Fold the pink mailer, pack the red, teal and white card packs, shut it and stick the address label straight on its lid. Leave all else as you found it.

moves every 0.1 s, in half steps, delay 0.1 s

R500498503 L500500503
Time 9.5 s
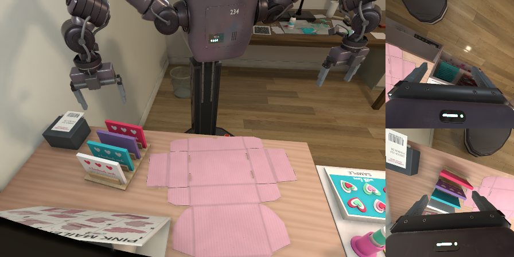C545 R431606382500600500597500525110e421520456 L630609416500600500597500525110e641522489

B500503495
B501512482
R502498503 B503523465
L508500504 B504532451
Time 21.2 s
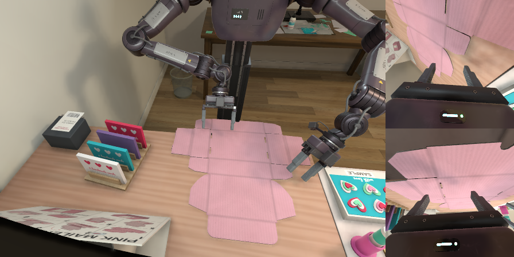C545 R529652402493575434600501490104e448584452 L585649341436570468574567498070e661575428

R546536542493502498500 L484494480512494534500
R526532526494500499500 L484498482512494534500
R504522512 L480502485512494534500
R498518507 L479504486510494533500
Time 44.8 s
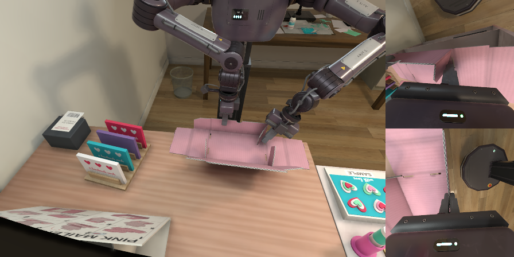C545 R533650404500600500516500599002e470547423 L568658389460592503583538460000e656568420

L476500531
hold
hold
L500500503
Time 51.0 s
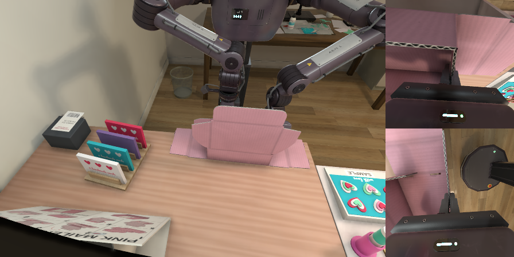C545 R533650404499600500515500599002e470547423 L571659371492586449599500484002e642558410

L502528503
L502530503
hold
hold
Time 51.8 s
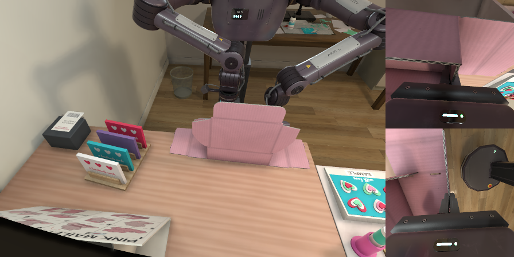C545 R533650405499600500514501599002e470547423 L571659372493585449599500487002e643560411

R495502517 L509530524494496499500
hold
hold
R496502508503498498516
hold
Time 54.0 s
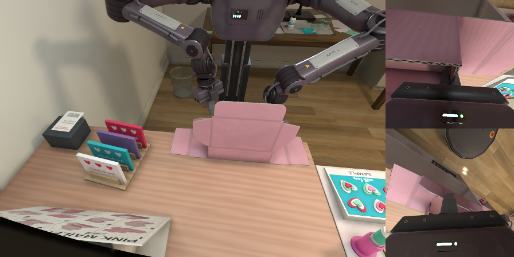C545 R518644413525596487583485553000e436550454 L572659373494585448599500489002e644562412

R463522514482510468500
R467530506484512470500
R475538494485512468500
R479540481484510470500
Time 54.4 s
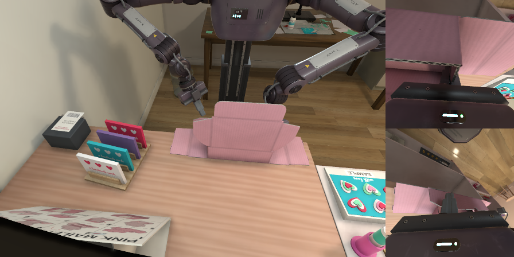C545 R510650416546585473582471549000e428554477 L572659373494585448599500489002e644562412

R486526463489506483500
R492510445498502494500
R504502438508504501500
R514502440517508505500
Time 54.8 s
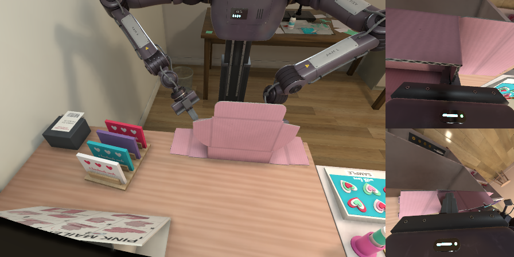C545 R507655407554578467581464547000e429556473 L572659373495585448599500490002e644562412

R523504449523512507500
R533506458529512508500e536504413
R545508467530512509500e543500410
R555508479530512509500e550506415
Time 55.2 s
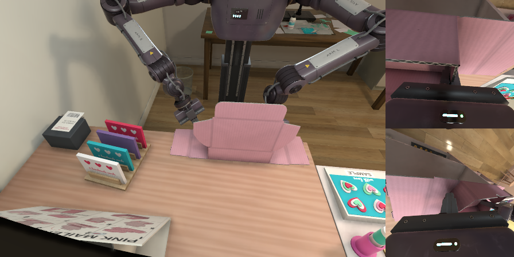C545 R513656396548585478586461533000e437557455 L572659373495585448599500490002e644562412

R558508492529512510500e553504422
R554506503527512509500
R553504519521508507500
R550502531511504504500
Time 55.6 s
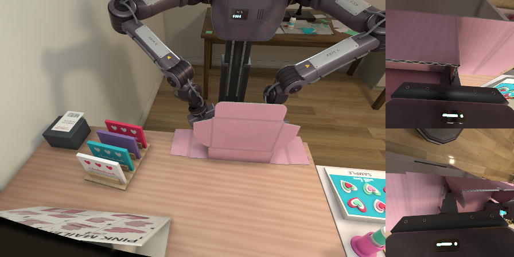C545 R524658395540591494591461517000e447559441 L572659373495585448599500490002e644562412

R531500524
hold
hold
hold
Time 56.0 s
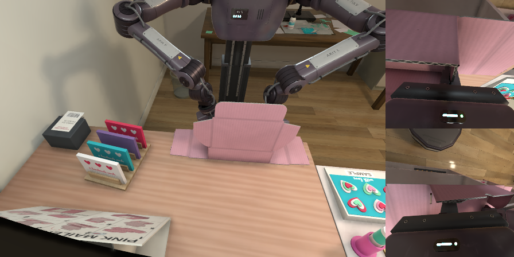C545 R530658399539592496591462515000e448559440 L572659373494585448599500489002e644562412

R478500482497496500500
R455498466493492498500
R449496471483490495500
R452494487475488491500
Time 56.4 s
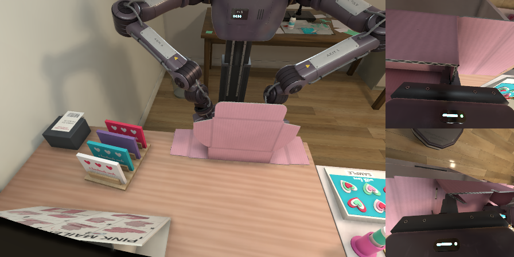C545 R524657394541591493590461520000e445558443 L572659373494585448599500489002e644562412

R450492501473488491500e453488560
R452492510474492490500
R462496520480504485500
R471500528489518480500
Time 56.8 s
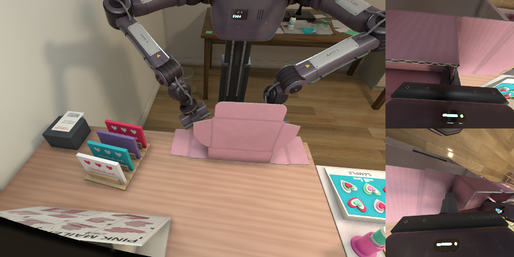C545 R513656395548585479585460533000e435557458 L572659373494585448599500489002e644562412

R477500529491524479500
R478500530491524479500
R478500530493524478500
R477498529493526478500
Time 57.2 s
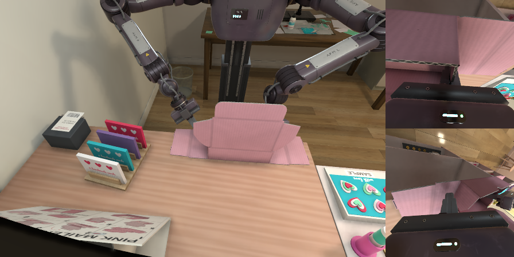C545 R507656402556575464583448522000e429558474 L572659373495585448599500490002e644562412

R475500530493526478500
R476500531493524478500
R475500530493524478500
R475498530491524479500
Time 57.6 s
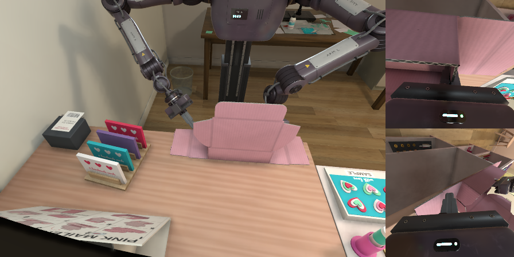C545 R501656408560562449576435510000e427558486 L572659373495585448599500490002e644562412

R475498530491524479500
R474504526493524478500
R472540517491526476500
R476570501490528477500
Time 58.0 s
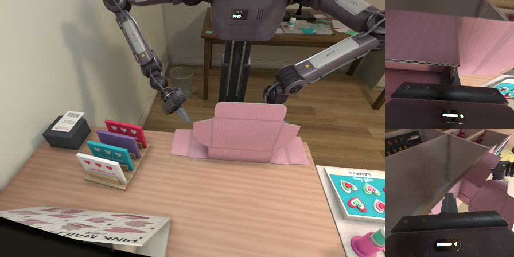C545 R494657414558549435565424500000e428561487 L572659373495585448599500490002e644562412

R484566464491528476500
R494540431491526476500e535580444
R497494448494516487500
R499452480
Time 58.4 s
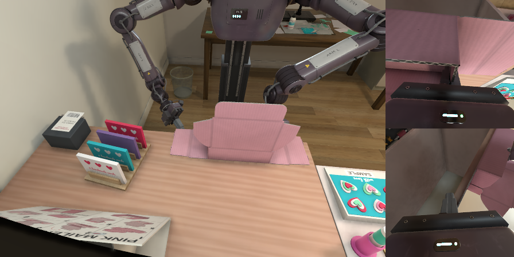C545 R491669406552535422550413495000e433575478 L572659373495585448599500490002e644562412

R499434493
R507432489500500503500
R515432483501496507500
R522436483503494510500
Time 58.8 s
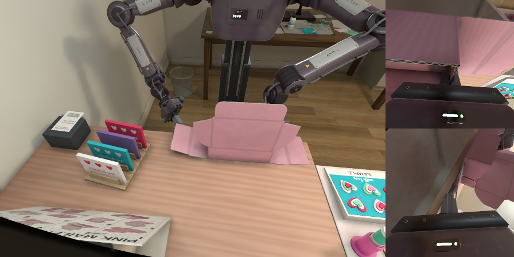C545 R491655404550535421551414494000e428564484 L572659373494585448599500490002e644562412

R529440482505492509500
R535444483506490511500
R545448482507490512500
R550454483509488511500
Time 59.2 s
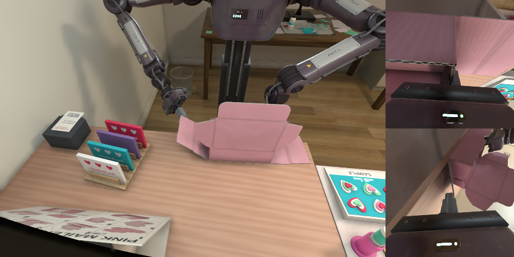C545 R497643401551543426558419494000e427557489 L573659373494585448600502491002e645562412

R557460488509488508500
R564466490507490505500
R569472491506492501500 L499530511498506494505
R568478492e503508459
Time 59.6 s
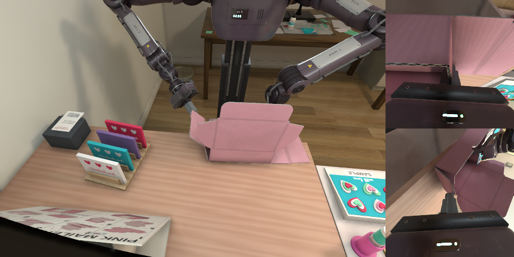C545 R509636398552551431565424493000e427557486 L573659373492585447599503490003e646562413

R546486497502494496500 L499530511497504492505
R532496495503492495540
R501512479506492495540 L499530511498504494505
R458522457503494498540
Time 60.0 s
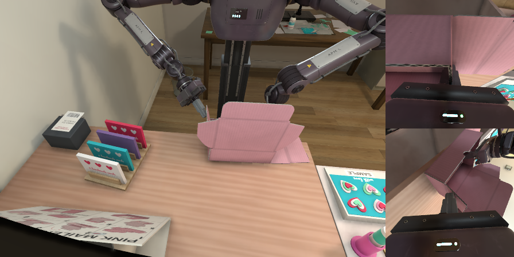C545 R514634397553551433564424493000e427557482 L572659373494585447599501490003e644562412

R437528450503494498540 L499530511499502498505
R439526446504494499540
R461522434504496499540
R483516427
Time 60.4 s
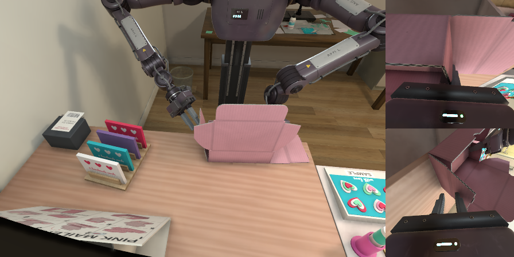C545 R502640385557552436564423494039e428558477 L573659373494585447599500489002e644562412

R496508453501498502500
hold
hold
hold
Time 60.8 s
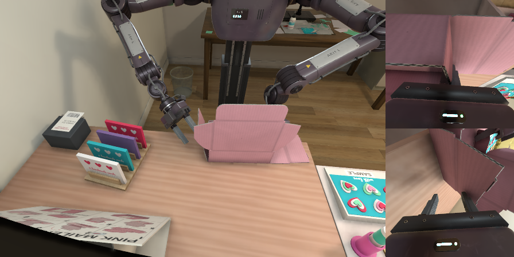C545 R501641377557553438564423494058e429560473 L572659373494585447599500490002e644562412

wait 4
R503500500
hold
hold
R528500480500492500500
R553500463500486500500
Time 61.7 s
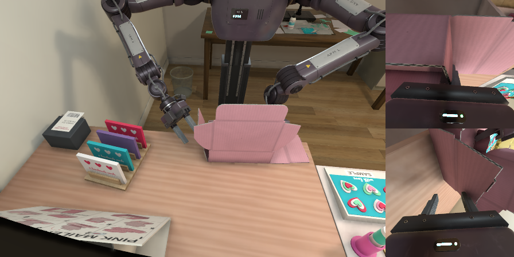C545 R501642377558553438564424494058e430560471 L572659373494585447599500490002e644562412

R555500469500490500500
R547500488e514504466
R540500499
R538498500500500500490
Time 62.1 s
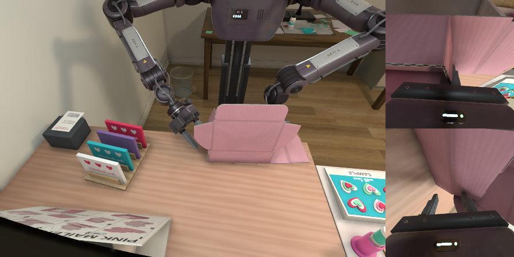C545 R512642372561553442564423498058e433562463 L572659373494585447599501490002e645562412

R534502501501500507500
R528506500501500517500
R521508501501500527500
R514510502502500534500
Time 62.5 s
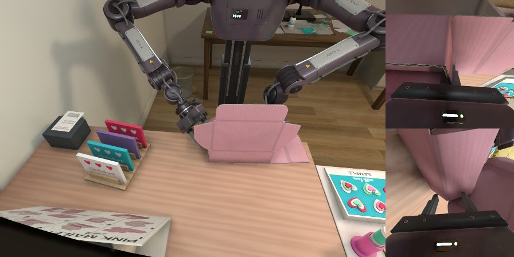C545 R518642371556558441570429498048e435562459 L572659373495585447599500490002e644562412

R511510501501498537500
R511512501503498539500
R511512501503498539500e525486452
R511514501503498539500
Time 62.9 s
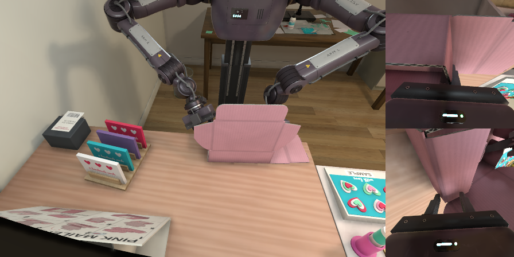C545 R519643371538572442588452497048e439559452 L572659373495585447599500490002e644562412

R511516501501498537500
R511518501501498537500
R510522503503500536500
R508528501502500534500
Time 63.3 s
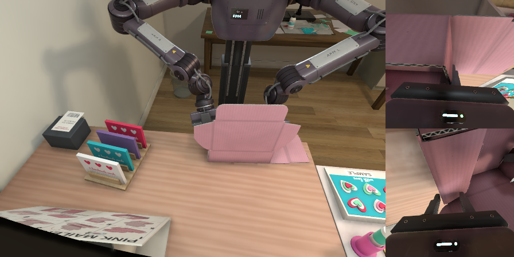C545 R520646372515580442598479497048e447559441 L572659373495585447599500490002e644562412

R506534501502498529500
R504538502502498522500e542512466
R493538508509498511500
R484540512517500502500
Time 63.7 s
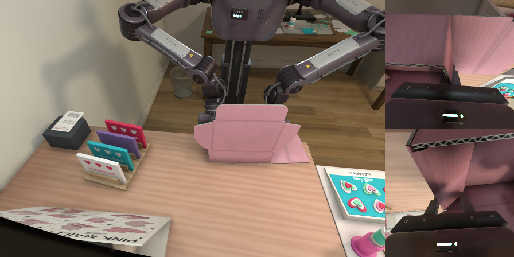C545 R520652372499582443600499497048e455561434 L572659373494585447599500490002e644562412

R477536510520500499500
R478526505520500499500
R486514501513500500500
R496506501
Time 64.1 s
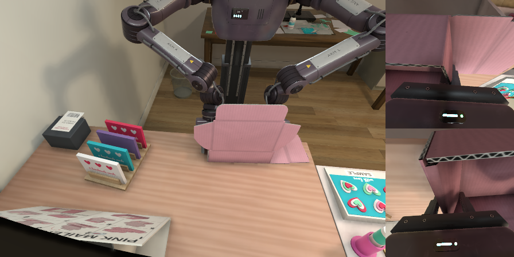C545 R517658373499589455600499498048e455562434 L573659373494585447599500489002e644562412

hold
R500502500500500500460
R500502500500500500460
R498502501501500502460
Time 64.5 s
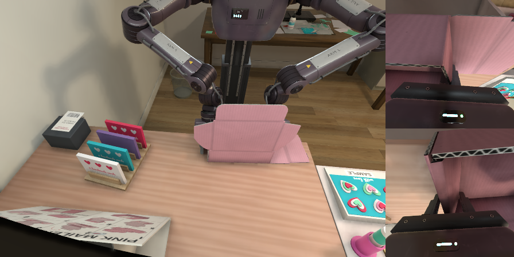C545 R517659373500590456600499498042e456562434 L573659373494585447599500489002e644562412

R496500501501500502460
R489502499500502503470
hold
hold
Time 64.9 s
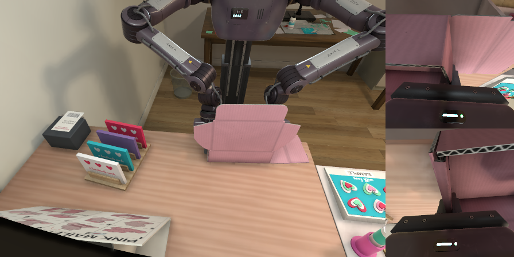C545 R515658373498590456600500496009e456562434 L572659373494585447599500489002e644562412

hold
R506504501499498498500
hold
hold
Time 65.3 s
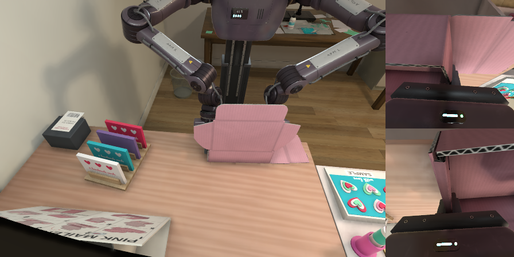C545 R515658373498590456600500496008e456562434 L572659373494585447599500489002e644562412

hold
R507508499494498499509
R504514499489498499500
R504518499482498499500
R502522499477498500500
R500526500477496500509
R499526506484496500509
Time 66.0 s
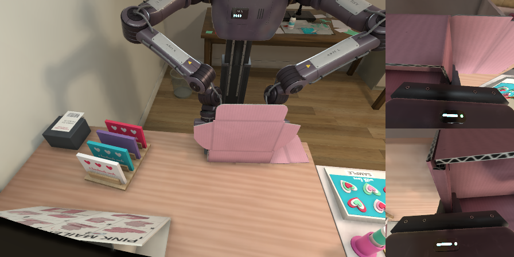C545 R515659372498586448600500496010e454563435 L572659373494585447599500489002e644562412

R499528508
R499528508e498504501
hold
hold
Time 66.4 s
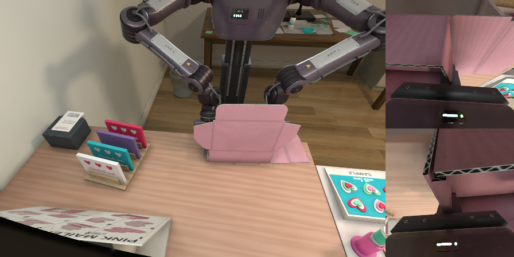C545 R515659372498584446600500496010e454563435 L572659373494584447599500489002e644562412

hold
R501528504496498501490 L499514506499502498490
R503528500500500500500 L501500502500500500513
L500498500
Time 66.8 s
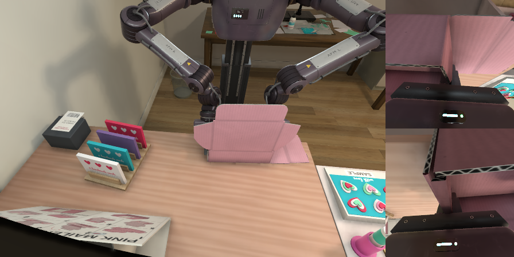C545 R515659372498585447600500496010e454563435 L573659373494585447599500489002e644562412

R500524500499500498500
R500524500497500500500
hold
hold
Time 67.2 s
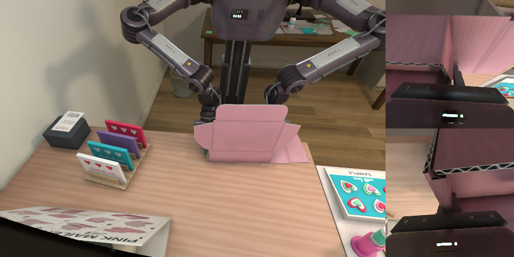C545 R516659372498585448600500496009e454563435 L573659373494585447599500489015e644562412

hold
L498500501
hold
hold
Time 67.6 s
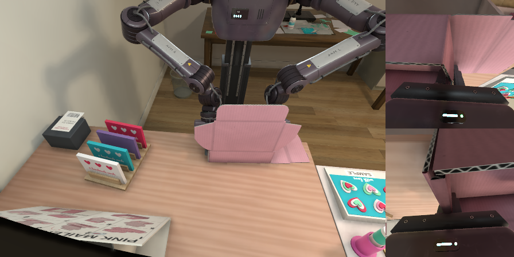C545 R516659372499585448600500497009e454563435 L573659373494584447599500489015e645562412

hold
L499502498
L498502497
hold
hold
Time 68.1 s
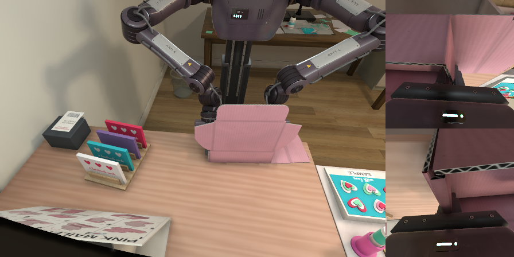C545 R516659372499586448600499496009e454563435 L572659373494584447599500489015e644562412

hold
L501460504500498503500e511480501
L502420509502496506500e522464505
R497524502 L502406512503494508500e523462507
L506412508502494506485e523464507
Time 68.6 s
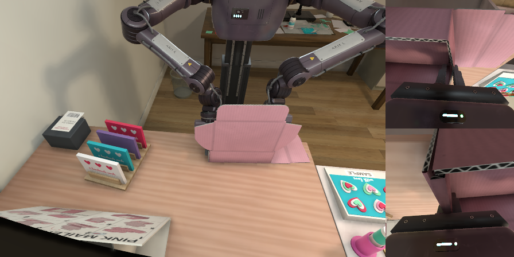C545 R516659372499586448600499496009e454563435 L573647375492585447600504491015e648556413

L532432485490500510500e561470536
L553452461477506513500
L543474448482506509500
L515492442
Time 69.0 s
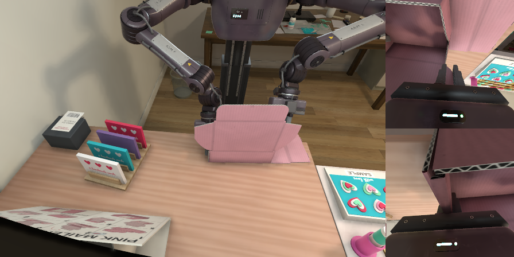C545 R516659372499586448600499496009e454563435 L581634370485579440599510489013e663551422

L496500440
L492500445
L497500467
L502504496500498503500
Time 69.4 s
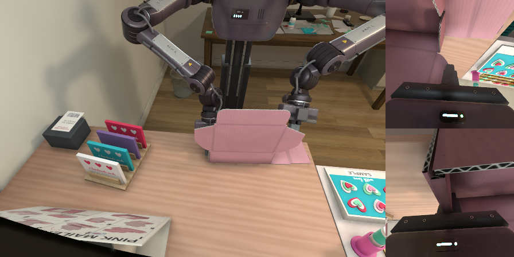C545 R516659372498585448600499495009e455563435 L581633358484578439599511488000e660552421

L511518537498498514500e532506531
L523536571498496527500e567516565
L528542587496494534500e578524586
L529542592497494535500e566524590
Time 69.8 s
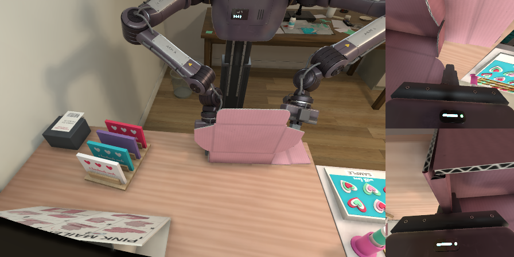C545 R516659372498585448600499495009e454563435 L584639368475574438597524491000e672555433

L528540590497494535500e552522584
L527540586497492535500e539526579
L529538584495492535500e530526570
L530538586495494535500e522522559
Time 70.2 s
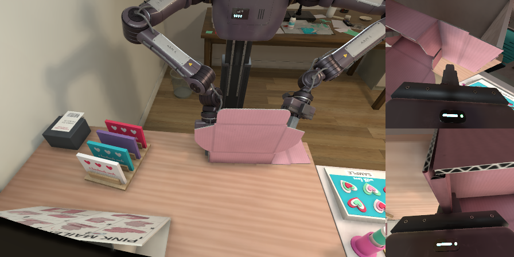C545 R516659372498585448600500496009e455563435 L591648388460565435587549495000e682560450

L532538585495494535500e513522546
L531542578496494534500e502530529
L529560546497492535500
L522576505496492537500
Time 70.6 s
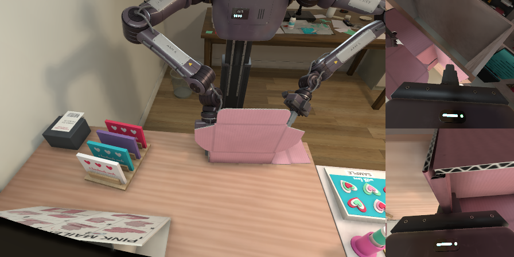C545 R516659372498586448600499496009e455563435 L599658406448551431572570497000e682567456

L509566457496494537500
L497544426497494535500
L495522445499496521500
L498506481
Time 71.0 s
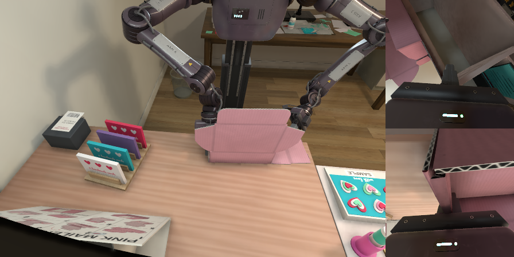C545 R516659372498586448600500496009e454563435 L601670396440533428550586498000e675581451

hold
hold
L503472498
L508444497
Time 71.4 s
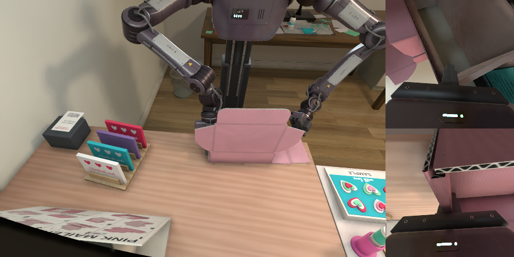C545 R516659372499586449600499496009e455563435 L601670395440533427550587498000e676579451

L503434498e527448512
L492432496500500497500
L484436492502502493500
L477438490503506490500
